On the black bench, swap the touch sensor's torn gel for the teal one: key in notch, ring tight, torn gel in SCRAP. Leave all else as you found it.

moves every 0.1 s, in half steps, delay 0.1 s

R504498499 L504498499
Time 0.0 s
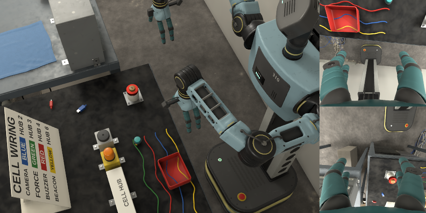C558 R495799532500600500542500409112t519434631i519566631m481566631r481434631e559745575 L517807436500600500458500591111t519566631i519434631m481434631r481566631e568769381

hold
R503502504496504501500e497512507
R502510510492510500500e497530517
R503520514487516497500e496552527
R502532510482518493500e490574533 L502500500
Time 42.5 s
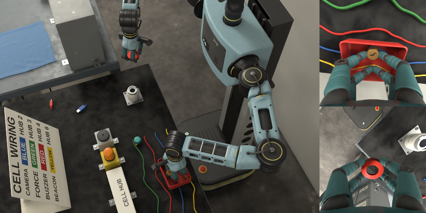C558 R465827520500600500465500406029t518477630i519522630m481523630r481476631e478767596 L507847398500600500454500589019t519518631i519482631m481494627r481507627e582783382

Lt500504500i500496500m500496500r500504500
Lt500511500i500490500m500485502r500514502
Lt500511500i500489500m500483503r500516503
Lt500506500i500494500m500485503r500515503
Lt500501500m500490502r500510502
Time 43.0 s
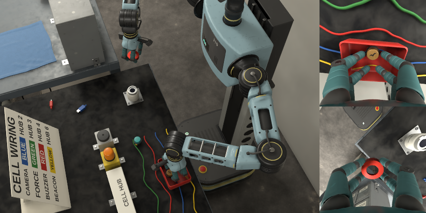C558 R465827520500600500465500406029t518477630i519522630m481523630r481476631e478767596 L507847398500600500454500589037t519527631i519474631m481483629r481517629e582783382

Lm500494501r500506501
hold
hold
hold
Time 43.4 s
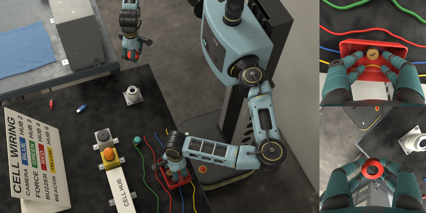C558 R465827520500600500465500406029t518477630i519522630m481523630r481476631e478767596 L507847398500600500454500589040t519528631i519471631m481473631r481527631e582783382

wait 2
L502490502r500501500
L502478502
L497454505500510500500
L490430510500526500500e485484497
L470424525500554500500e460484496
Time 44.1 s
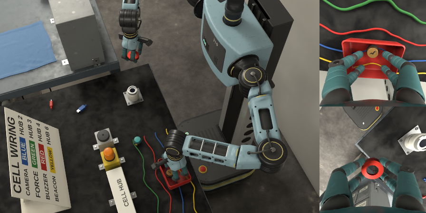C558 R465827520500600500465500406029t518477630i519522630m481523630r481476631e478767596 L507844398500600500455500589040t519528631i519471631m481473631r481528631e582783382

L446436544500588500500e430488498
L428460558500616498500e408494501
L421478563500630500500
L423490563500634500500
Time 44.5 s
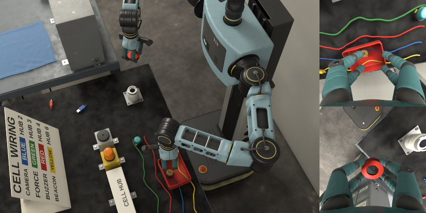C558 R465827520500600500465500406029t518477630i519522630m481523630r481476631e478767596 L499833404500600500498500600040t519528631i519471631m481473631r481528631e573781382

L427496562500634502500
L429502562500634502500
L427506562500634502500
L427510560500626500500e413500532
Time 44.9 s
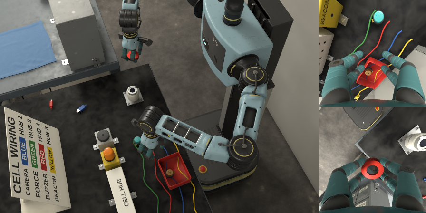C558 R465827520500600500465500406029t518477630i519522630m481523630r481476631e478767596 L486832414500600500570500572040t519528631i519471631m481473631r481528631e557781385

L428516558500614502500
L441520549500594502500
L459526537500568502500
L478524521498542502500
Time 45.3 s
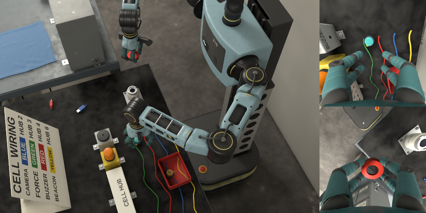C558 R465827520500600500465500406029t518477630i519522630m481523630r481476631e478767596 L473835424501600500599499510040t519528631i519471631m481473631r481528631e542782391

hold
L498504502
hold
hold
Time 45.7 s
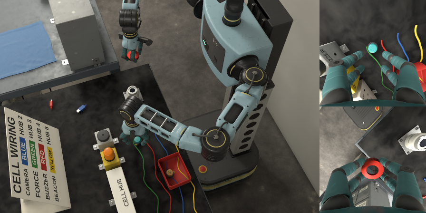C558 R465827520500600500465500406029t518477630i519522630m481523630r481476631e478767596 L470838426500600500600500492040t519528631i519471631m481473631r481528631e539783393

hold
L502508500
L502520500
L502536500
L502548500
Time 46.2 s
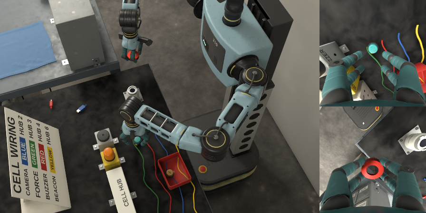C558 R465827520500600500465500406029t518477630i519522630m481523630r481476631e478767596 L470839426500600500600500492040t519528631i519471631m481473631r481528631e539783393

L502546502
L502536502
L502520502
hold
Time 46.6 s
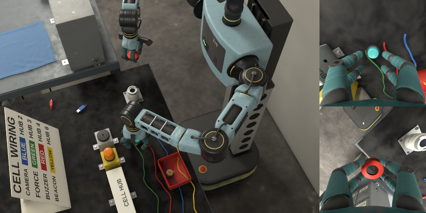C558 R465827520500600500465500406029t518477630i519522630m481523630r481476631e478767596 L470847426500600500600500492040t519528631i519471631m481473631r481528631e539786393

hold
hold
hold
Rt500510498m500480492 L504498499t500488500i500512500m500511500r500489500
hold
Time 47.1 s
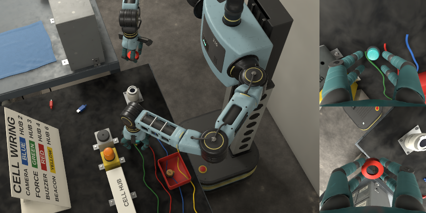C558 R465827520500600500465500406029t519477630i519522630m481523630r481476631e478767596 L470848426500600500600500492040t519528631i519472631m481473631r481528631e539787393

L504498497t500488500i500512500m500511500r500489500
Lt500495500i500506500m500505500r500496500
Rt500509498i500482494m500481493r500520493 Lt500501499i500500499m500504500r500496500
Lt500496499i500507498m500503499r500497499
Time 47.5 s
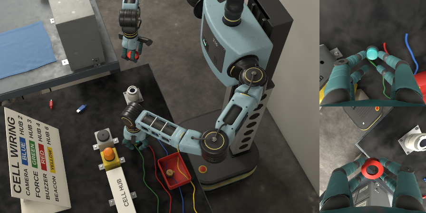C558 R465827520500600500465500406029t519477630i519522630m481522630r481476631e478767596 L470848426500600500600500492021t519518632i519480632m481484631r481517631e539787393

Ri500484495m500483494r500519494 Lt500492497i500513495m500509497r500491497
Rt500508498 L502498502t500487496i500519493m500514494r500486494
Ri500485495m500484494r500518494 L502486508500498500500
L501470516500490500500i500519493
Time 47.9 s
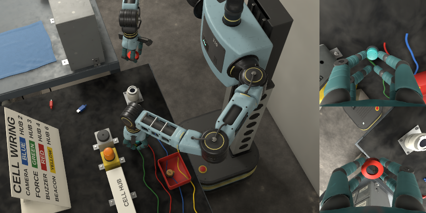C558 R465827520500600500465500406029t519477631i519522630m481522630r481476631e478767596 L470848426500600500600500492019t519517631i519481631m481493628r481508627e539787393

L503444532500466500500r500495498
L500424549500438500500
L499418576500408500500
L498426598500386500500
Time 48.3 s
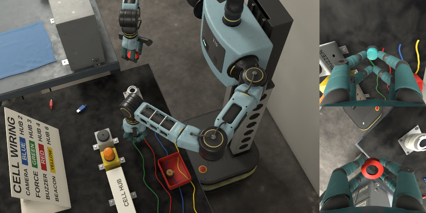C558 R465827520500600500465500406029t519477631i519522630m481522630r481476631e478767596 L470838432500600500599500515018t519516631i519481631m481494627r481507627e538784394

L499444615500372500500
L499458621500366500500
L499472623500364502500e442482557
L499478625502364502500
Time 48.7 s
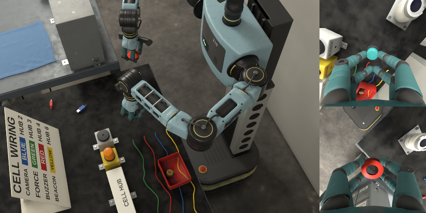C558 R465827520500600500465500406029t519477631i519522630m481522630r481476631e478767596 L469829451500600499563500578018t519516631i519481631m481494627r481507627e529781401

L500486629502366502500
L499490631502368500500
L497500625500382500500
L499512613500400502500
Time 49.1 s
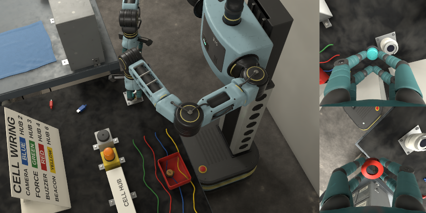C558 R465827520500600500465500406029t519477631i519522630m481522630r481476631e478767596 L469827473501600500489500599018t519516631i519481631m481494627r481507627e519778413

L502526577500432502500
L503532542500462502500
L503524514502484502500
hold
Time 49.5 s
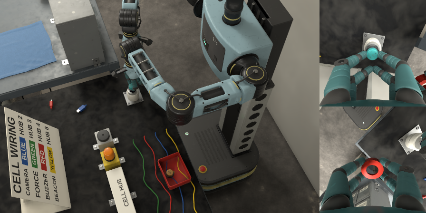C558 R465827521500600500465500406029t519477631i519522630m481522630r481476631e478767596 L468831486501600499452501588018t519516631i519481631m481494627r481507627e513779424

Ri500486495m500485495
hold
L502500500
hold
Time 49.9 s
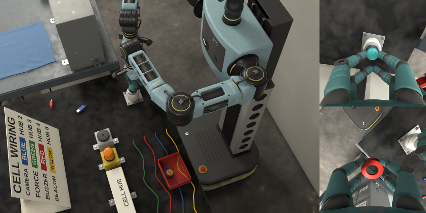C558 R465827520500600500465500406029t519477631i519522630m481522630r481476631e478767596 L468832486500600500451500587018t519516631i519481631m481494627r481507627e513780424

hold
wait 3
L504498497
L505498495
hold
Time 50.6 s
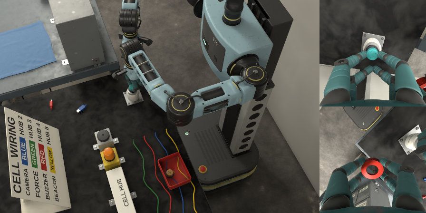C558 R465827520500600500465500406029t519477631i519522630m481522630r481476631e478767596 L468832486500600500451500587018t519516631i519481631m481494627r481507627e513780424

hold
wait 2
L502500500
L500502502
L502504502
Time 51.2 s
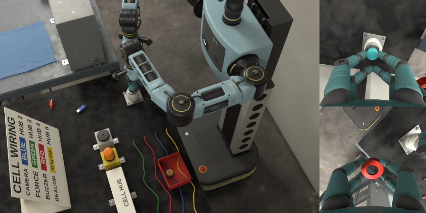C558 R465827520500600500465500406029t519477631i519522630m481522630r481476631e478767596 L469832486500600500451500587018t519516631i519481631m481494627r481507627e513780423

L502506500
L502508500
L502508500
L504508499
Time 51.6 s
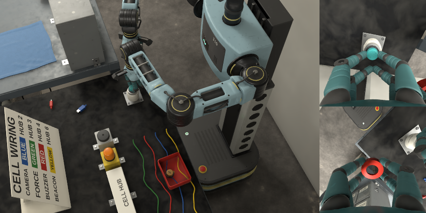C558 R465827520500600500465500406029t519477631i519522630m481522630r481476631e478767596 L468833486500600500451500587018t519516631i519481631m481494627r481507627e513781423

L504508499
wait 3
Lt500494498i500510497m500502499r500498499
Lt500499500i500499500m500501500r500501500
Lt500502500i500498500m500498500r500502500
Lt500504500i500496500m500496500r500504500
Lt500511500i500490500m500486502r500513502
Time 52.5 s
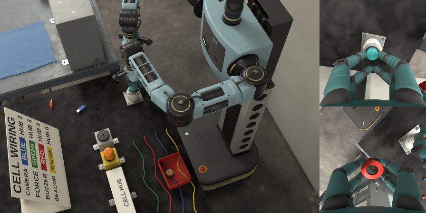C558 R465827520500600500465500406029t519477631i519522630m481522630r481476631e478767596 L468834486500600500451500587021t519517631i519479632m481493627r481508627e513781423

Lt500512500i500489500m500483503r500516503
Lt500507500i500494500m500484503r500515503
Li500499500m500489502r500510502
Lr500506501
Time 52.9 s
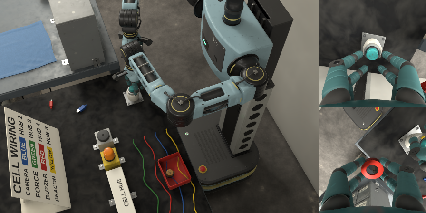C558 R465827520500600500465500406029t519477631i519522630m481522630r481476631e478767596 L468835486500600500451500587042t519529631i519470632m481479630r481522630e513781423

Lm500496501
L502492498
L504478497
Rt499508497i501486495m501485495r501518494 L507458486r500501500
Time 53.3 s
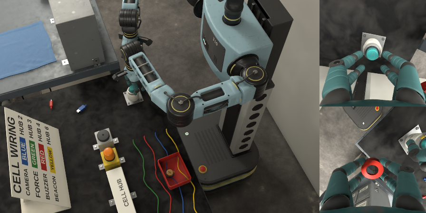C558 R465827520500600500465500406029t519477631i519522630m481522630r481476631e478767596 L468834486500600500451500587041t519528631i519471632m481473631r481527631e513781423

Ri501486495m501485495r501518494 L515438466
Ri501486495m501485495r501518494 L525432435
Rt499509498i501484495m501483495r501519494 L538442400
Rt499511497i501482493m501481493r501522492 L547456374
